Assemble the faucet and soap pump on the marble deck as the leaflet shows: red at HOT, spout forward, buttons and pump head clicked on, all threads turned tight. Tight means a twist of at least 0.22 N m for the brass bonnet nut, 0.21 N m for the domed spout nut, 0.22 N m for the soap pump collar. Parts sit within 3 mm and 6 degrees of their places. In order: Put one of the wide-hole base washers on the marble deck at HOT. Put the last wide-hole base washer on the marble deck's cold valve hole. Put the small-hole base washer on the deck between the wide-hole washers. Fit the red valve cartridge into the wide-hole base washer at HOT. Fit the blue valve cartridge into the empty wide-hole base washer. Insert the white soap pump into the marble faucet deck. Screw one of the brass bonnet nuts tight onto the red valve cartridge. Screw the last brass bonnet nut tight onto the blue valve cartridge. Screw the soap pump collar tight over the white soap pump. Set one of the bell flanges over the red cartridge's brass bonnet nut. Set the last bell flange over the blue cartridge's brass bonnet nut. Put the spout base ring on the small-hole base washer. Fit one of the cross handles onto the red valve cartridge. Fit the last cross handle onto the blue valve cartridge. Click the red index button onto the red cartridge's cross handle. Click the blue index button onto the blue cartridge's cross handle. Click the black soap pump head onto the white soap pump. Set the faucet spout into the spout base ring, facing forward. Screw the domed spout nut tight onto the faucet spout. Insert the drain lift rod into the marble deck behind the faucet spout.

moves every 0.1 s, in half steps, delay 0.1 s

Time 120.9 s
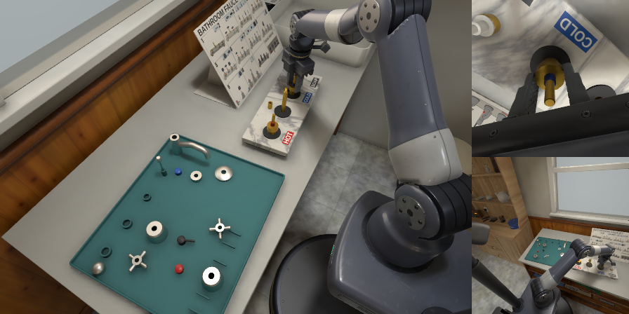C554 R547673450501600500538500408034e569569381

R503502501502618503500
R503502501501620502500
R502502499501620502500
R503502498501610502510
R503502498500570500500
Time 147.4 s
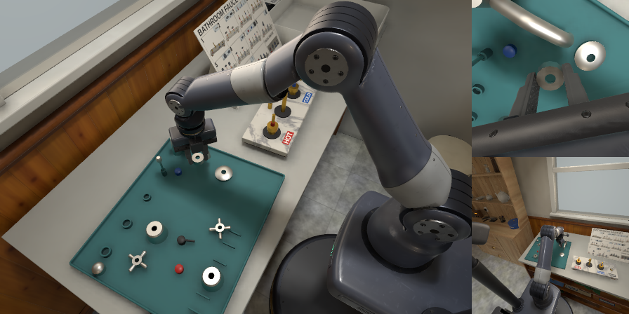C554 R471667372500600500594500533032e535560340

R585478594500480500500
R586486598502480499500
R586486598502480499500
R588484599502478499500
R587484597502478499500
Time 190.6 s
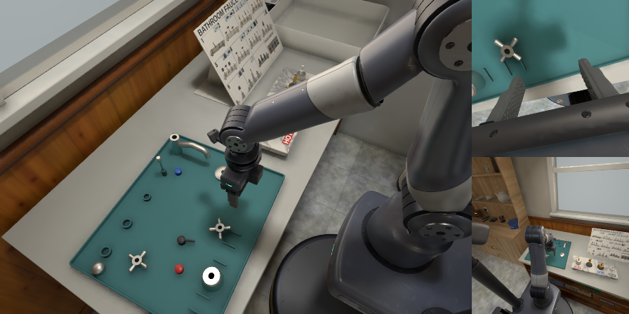C554 R499660335500600501546499589072e557541321

R452514380498498501500
R451514378498498501500
R454522383498498501500
R460534396498498501500
R473542435
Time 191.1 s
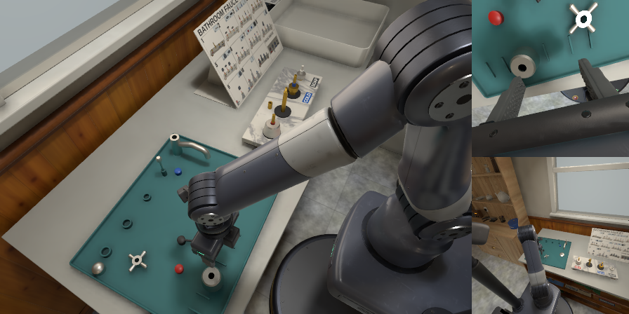C554 R486665302500600501544499590072e547546308

R488542472
R496526493
R500510500
hold
hold
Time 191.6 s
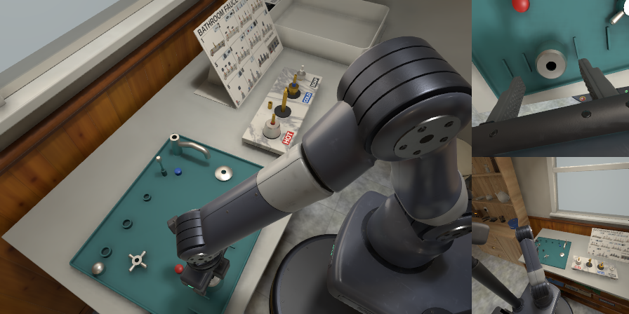C554 R482673293500600501544499590072e539551303

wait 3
R501498502
hold
hold
R502512503
R502526503
R502536503
R501538502
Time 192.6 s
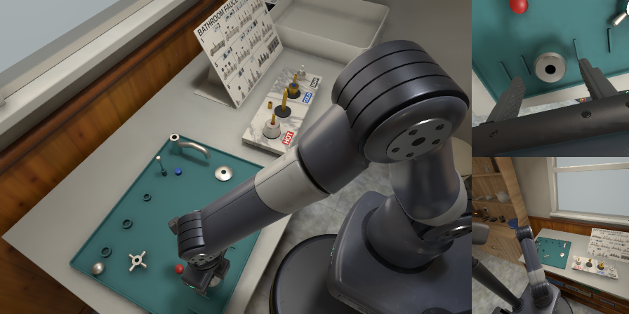C554 R482676293500600500544500590072e537553303

R502530503
R501520502
R503508501
hold
hold
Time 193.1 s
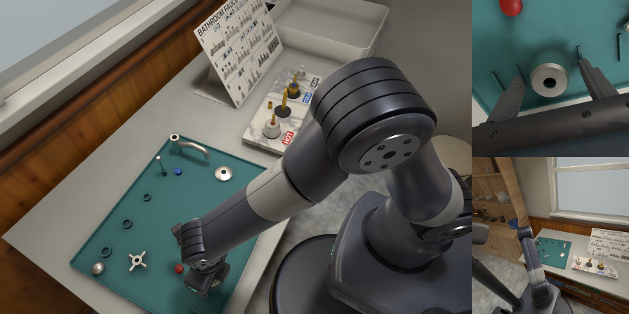C554 R482683293500600500544500590072e533556302

hold
R501498502500500500460
R501498502500500500460
R501500502498500501460
R503500501498500501460
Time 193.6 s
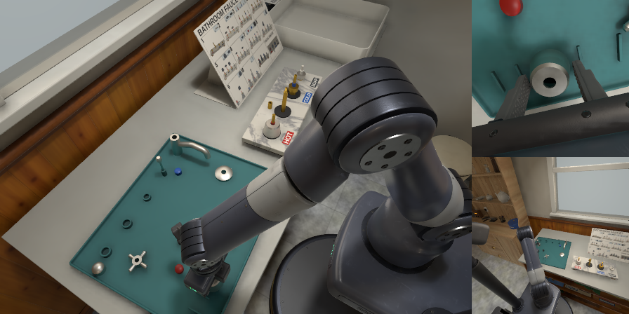C554 R482683293500600500544500590053e533556302

R503498501500500500460
R503498501500500500490
R502488503500500500490
R505470509500500500490
R514456531
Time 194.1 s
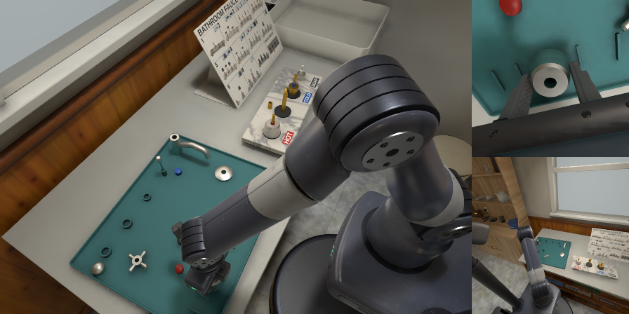C554 R482682294500600500544500590050e534556302

R529450564
R539452591
R546462605
R548468613
R548470613502502499500
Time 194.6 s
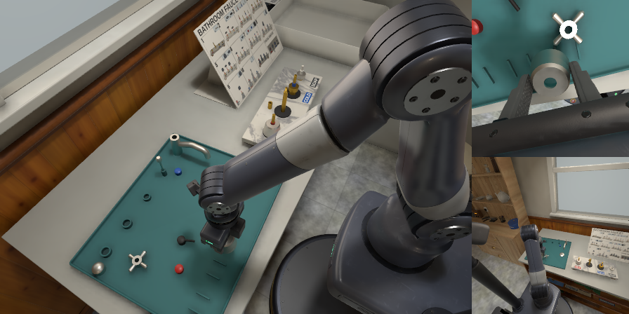C554 R491670315500600499544501590050e545547312

R548470613
R548470613
R550470612502502499500
R549470615
R546470614
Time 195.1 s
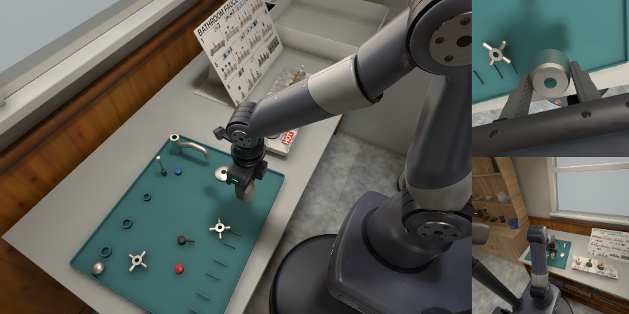C554 R504662346500600499545501589050e558541324

R546470614502502499500
R548470613
R548470613501502502500
R546470614
R546470614502502499500
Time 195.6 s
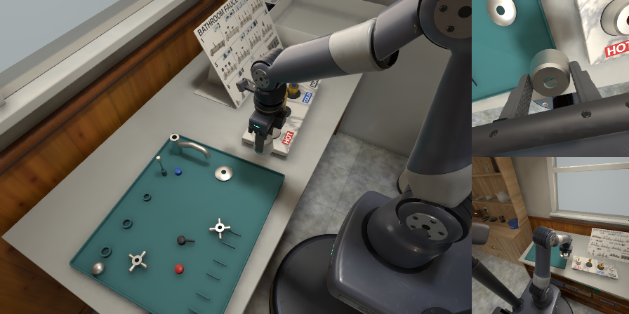C554 R517654377499600499547501588050e566540333

R547470616
R547470616
R547470616502502499500
R546470614
R546470614
